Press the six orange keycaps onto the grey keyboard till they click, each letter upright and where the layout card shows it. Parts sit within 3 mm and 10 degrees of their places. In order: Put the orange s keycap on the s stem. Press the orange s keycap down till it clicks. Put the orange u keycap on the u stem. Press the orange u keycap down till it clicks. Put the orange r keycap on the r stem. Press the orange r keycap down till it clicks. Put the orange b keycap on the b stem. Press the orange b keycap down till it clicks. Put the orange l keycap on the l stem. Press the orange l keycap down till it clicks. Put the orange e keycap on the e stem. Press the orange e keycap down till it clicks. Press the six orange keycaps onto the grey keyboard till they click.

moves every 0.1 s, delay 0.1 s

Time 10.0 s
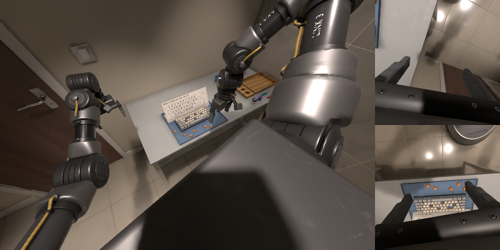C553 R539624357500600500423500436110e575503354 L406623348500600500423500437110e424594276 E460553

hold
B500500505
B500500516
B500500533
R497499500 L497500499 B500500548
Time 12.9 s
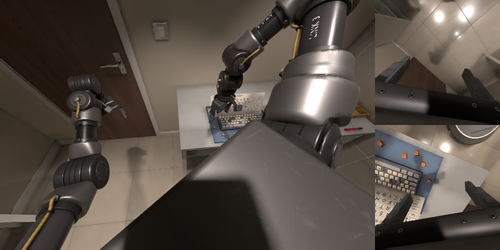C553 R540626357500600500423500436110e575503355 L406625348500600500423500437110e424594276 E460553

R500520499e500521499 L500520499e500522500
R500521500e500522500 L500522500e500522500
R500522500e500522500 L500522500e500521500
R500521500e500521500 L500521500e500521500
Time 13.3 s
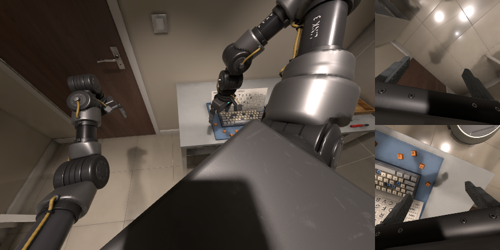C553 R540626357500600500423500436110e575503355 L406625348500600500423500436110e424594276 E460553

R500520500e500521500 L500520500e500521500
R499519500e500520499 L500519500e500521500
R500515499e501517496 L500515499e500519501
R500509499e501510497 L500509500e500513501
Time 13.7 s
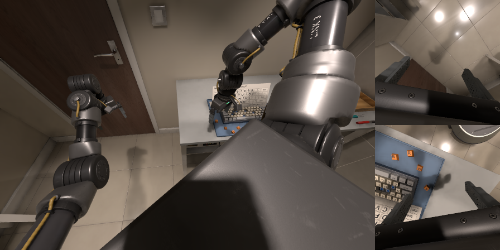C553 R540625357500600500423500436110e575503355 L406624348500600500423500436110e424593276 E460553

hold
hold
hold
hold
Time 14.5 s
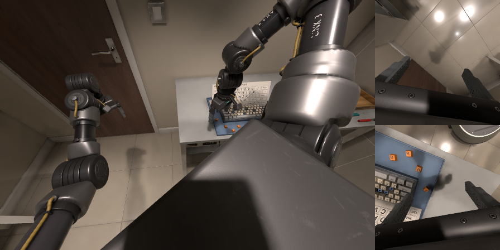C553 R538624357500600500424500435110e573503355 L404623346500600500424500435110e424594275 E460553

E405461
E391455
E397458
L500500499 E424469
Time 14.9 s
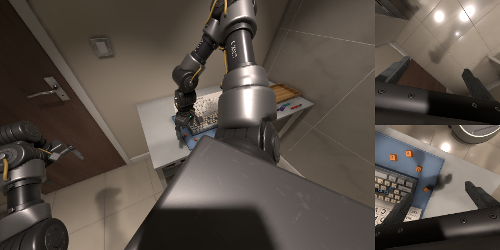C544 R489627361500600500453500412110e523506372 L369626302500600500453500412110e413597243 E438544

hold
hold
hold
hold
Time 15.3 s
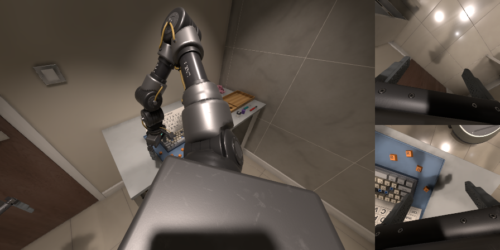C539 R463629356500600500472500404110e494508373 L357628273500600500472500404110e412599224 E426539

hold
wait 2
R498502506500496499460
R497506513499490497460
R495515521499479495460
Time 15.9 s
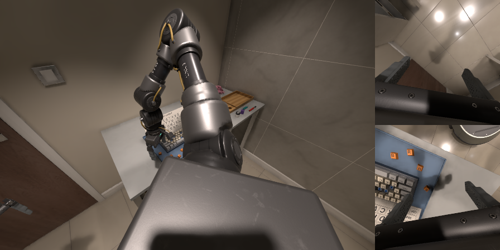C539 R462629357501600500476500403105e493508373 L357628273500600500472500404110e412599224 E426539

R494524525500471493460
R495531525500469492460
R497534521501472493460
R499529513501481496470
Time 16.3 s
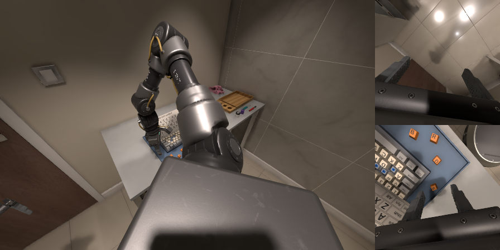C539 R460640367511599501515499401047e484515374 L357628273500600500472500404110e412599224 E426539

R501520506501491498500
R501510502
hold
R500500499
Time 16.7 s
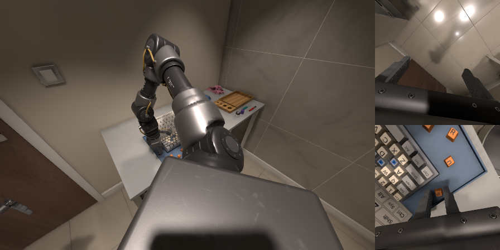C539 R460647370514599504527500404025e476522374 L357628273500600500472500404110e412599224 E426539

hold
R500501500
R500504500500501500500
R501507500500502500500
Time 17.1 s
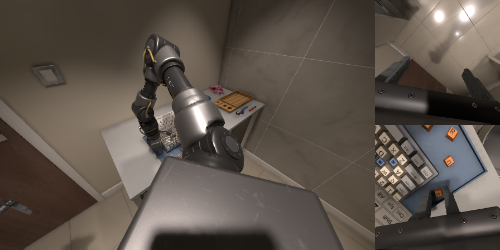C539 R460648370514599504527500404025e476522375 L357628273500600500472500404110e412599224 E426539

R501508500
R501507500
R500505500
R500502500500500500488
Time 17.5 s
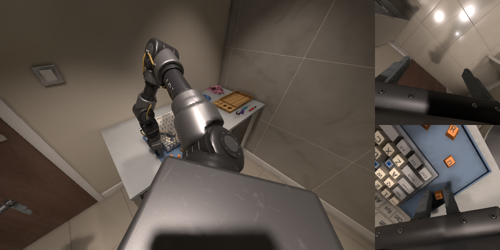C539 R460651370514599504525500403025e476525375 L357628273500600500472500404110e412599224 E426539

hold
hold
hold
hold
R500493499
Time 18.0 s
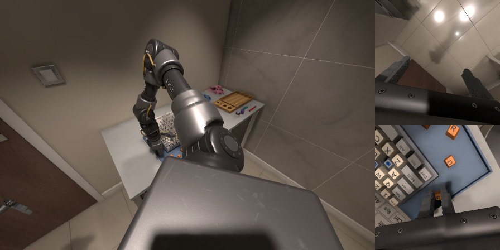C539 R460651370514599504525500403015e475525375 L357628273500600500472500404110e412599224 E426539

R499486499
R497480499
R498478501500499500500e507481495
R505478509500494500500e514481497
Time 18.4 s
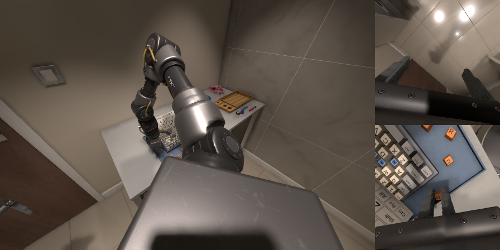C539 R460645369514599504525500403015e477521374 L357628273500600500472500404110e412599224 E426539

R514481520500488500500e522484501
R523487531500483500500e530488505
R528493538500479500500e532493507
R528499538500479500500
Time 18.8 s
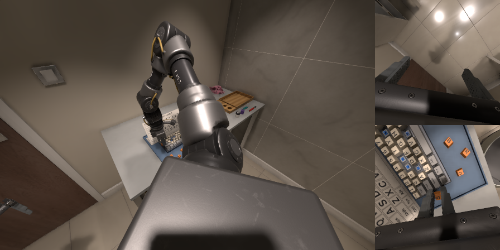C539 R466638379513599506543500410015e486514375 L357628273500600500472500404110e412599224 E426539

R524503532500482500500
R517507522501487500500
R510508513501493499500
R504505506501497499500
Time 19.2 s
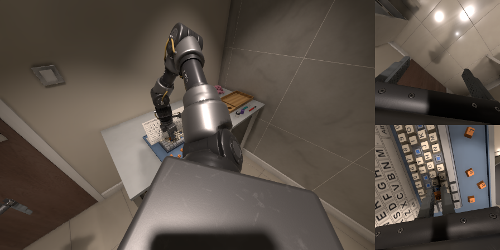C539 R475640390510599508563500422015e496515378 L357628273500600500472500404110e412599224 E426539

R501502502
hold
hold
hold
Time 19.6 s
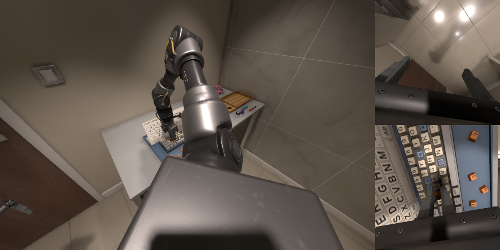C539 R476641392511599509564500423015e496517378 L357628273500600500472500404110e412599224 E426539

hold
hold
R499499499
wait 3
R500503500
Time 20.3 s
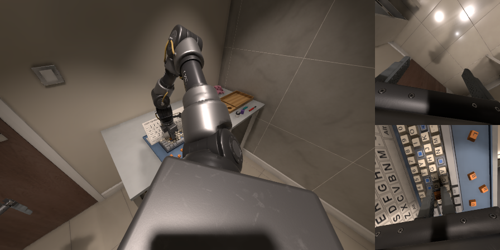C539 R475641392511599509564500423015e496516378 L357628273500600500472500404110e412599224 E426539

R501506500
R501506500
R500505500
R500503499
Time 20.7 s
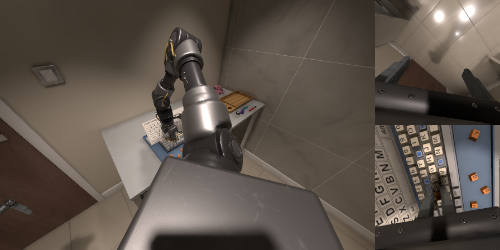C539 R476643392511599509564500423015e496518379 L357628273500600500472500404110e412599224 E426539

R500502499500500500506
hold
hold
hold
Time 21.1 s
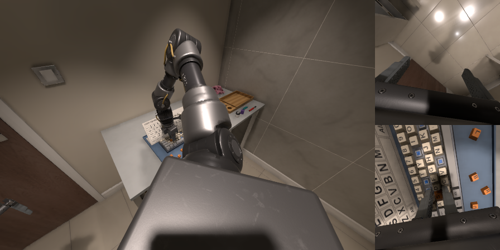C539 R476644391511599509564500423021e495519379 L357628273500600500472500404110e412599224 E426539

R500499500499500501500
R498498499497500503500
R497496497495500506500
R496497497494500507500
R496499496494500507479
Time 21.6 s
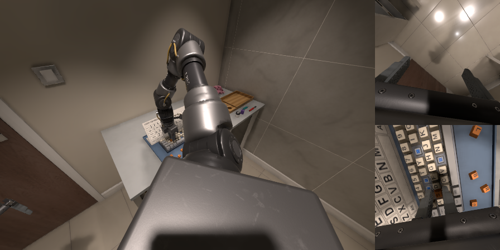C539 R475643391507600505564500423021e500519380 L357628273500600500472500404110e412599224 E426539

hold
R499500498499500502500
hold
hold
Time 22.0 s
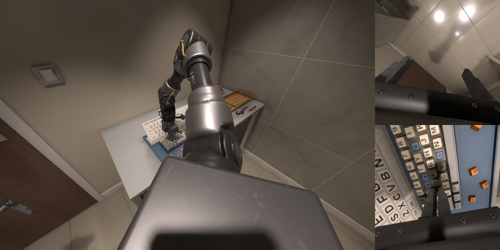C539 R474643390500600500564500423000e505519381 L357628273500600500472500404110e412599224 E426539

R500500500
hold
R500504500
R500507500
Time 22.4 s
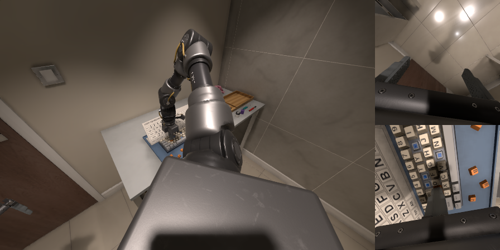C539 R474643390500600500564500423000e505519381 L357628273500600500472500404110e412599224 E426539

R500509500
R500508500
R500509500
R500511500
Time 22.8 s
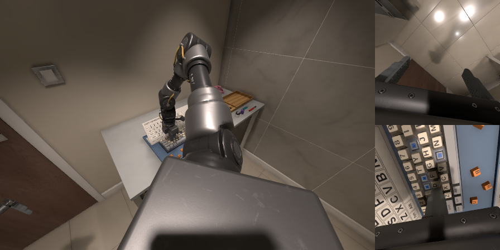C539 R474645390500600500564500423000e505522382 L357628273500600500472500404110e412599224 E426539

hold
hold
R500506500 L499501502
R500501500e499497499
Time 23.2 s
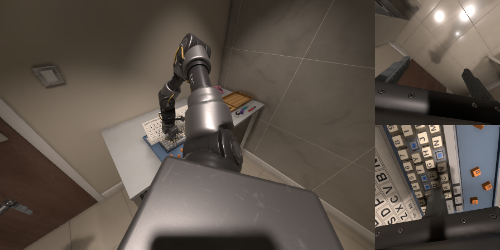C539 R473646391500600501564501423000e504522383 L357628273500600500472500404110e412599225 E426539

R500495500
R500489498
R501485487499501502500 L500499500
R502487474497502503525
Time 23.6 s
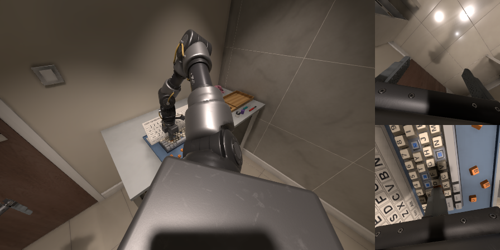C539 R474643389500600500564500423000e505520381 L357628272500600500472500404110e412599224 E426539

R501493459496502505500
R501500450495502506500e513500500
R500508450495502506500
R500513458496502505500
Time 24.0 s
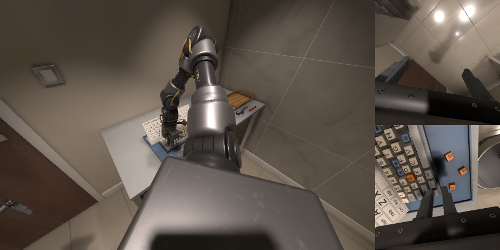C539 R474641372492600494561500421025e511517380 L357628273500600500472500404110e412599224 E426539

R499516475
R499516490
R499510498499500500500
hold
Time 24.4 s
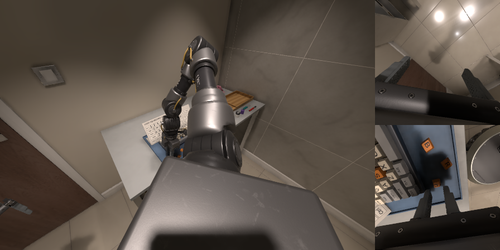C539 R474647363489599492560500420025e512524383 L357628273500600500472500404110e412599224 E426539

hold
hold
R500504500500499500500
R500508500500498500500
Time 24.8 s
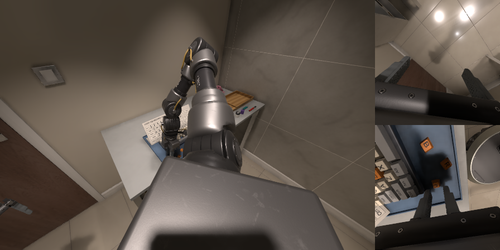C539 R474647363489599492560500420025e512525383 L357628273500600500472500404110e412599224 E426539

R500509499 L500500500
R499507499
R499504499
R499502500500500500487
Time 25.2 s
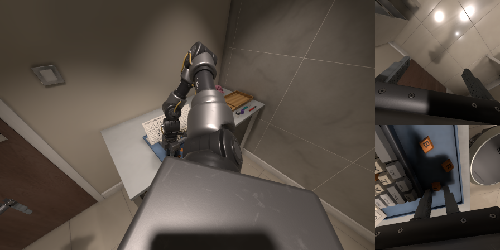C539 R473651363489599491562500421025e512529384 L357628273500600500472500404110e412599224 E426539

hold
hold
hold
R501499499
R501493500
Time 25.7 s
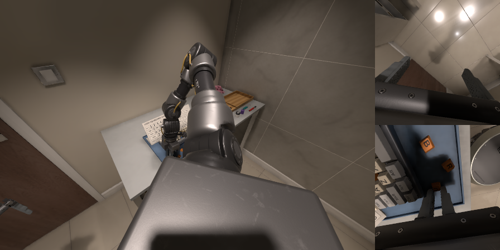C539 R473651363489599491562500421014e511529384 L357628273500600500472500404110e412599224 E426539

R502485501
R502479502
R503478503e503475491
R506481516500499500500e507476491
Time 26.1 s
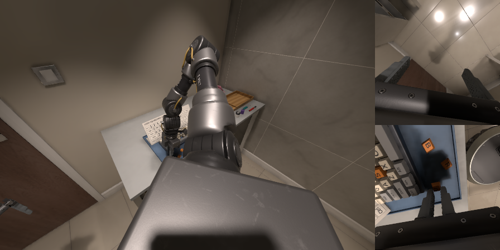C539 R474645364489599491562500421015e513524383 L357628273500600500472500404110e412599224 E426539

R509484531
R513488545500499500500
R515492552
R516495555e508497498
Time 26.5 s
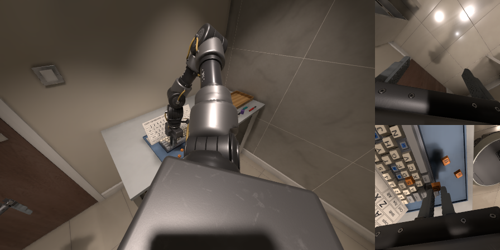C539 R478639378489599491563500422015e518516379 L357628273500600500472500404110e412599224 E426539

R515498556501499500500e503502501
R513501553e501507503
R512505544500499500500
R508508530
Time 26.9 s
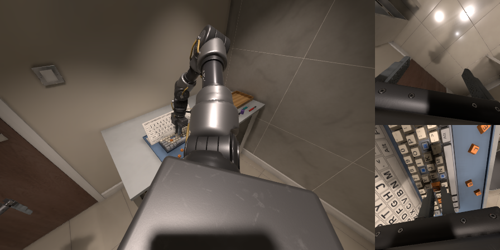C539 R484638400489599491563500423014e520517379 L357628273500600500472500404110e412599224 E426539

R504509518
R501505507
hold
hold
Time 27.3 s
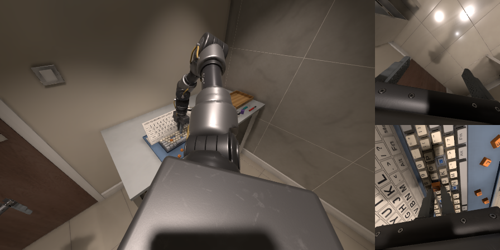C539 R486641406489599491564500423014e520522381 L357628273500600500472500404110e412599224 E426539

hold
R499503500
R499506499500499500500
R500507499
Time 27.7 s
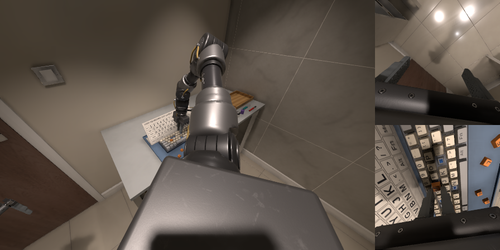C539 R486642406489599491564500423014e520522382 L357628273500600500472500404110e412599224 E426539

R500505500
R500503500
R500502499500500500506
hold
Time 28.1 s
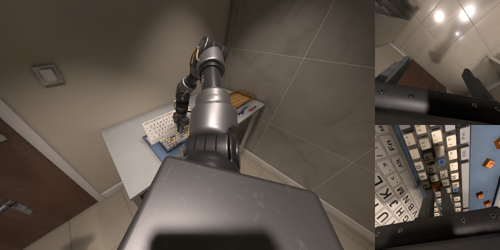C539 R486644406489599491564500424014e520524382 L357628273500600500472500404110e412599224 E426539

hold
hold
R500499500501500499500
R502497502503500497500
R504496503505500494500
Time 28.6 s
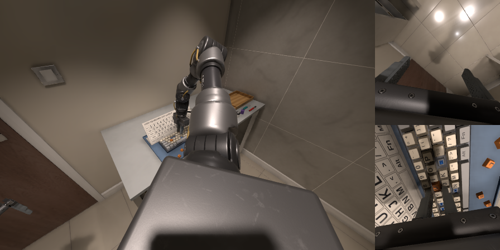C539 R486644406490599491564500424020e519524382 L357628273500600500472500404110e412599224 E426539

R505497503506501493500
R504499503506501493480
R503500502
hold
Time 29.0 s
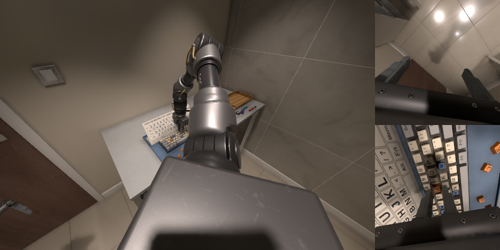C539 R487643408497600498564500423020e515522382 L357628273500600500472500404110e412599224 E426539

hold
R500499500
hold
R500500500
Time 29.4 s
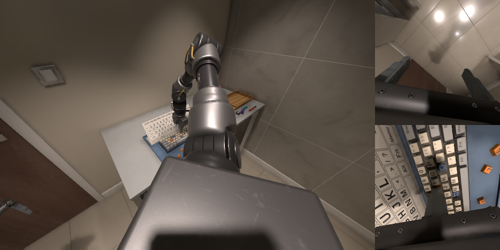C539 R488643408500600500564500423000e515521382 L357628273500600500472500404110e412599224 E426539

R500503500
R501507500
R501509500
R500509500
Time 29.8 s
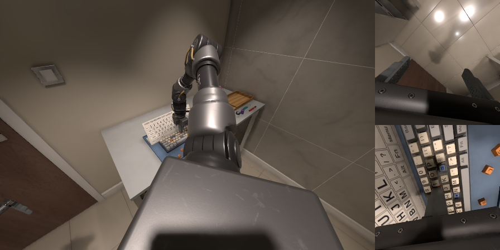C539 R488645408500600500564500423000e515523382 L357628273500600500472500404110e412599224 E426539

R500509499
R500511499
R500512500500500500500
hold
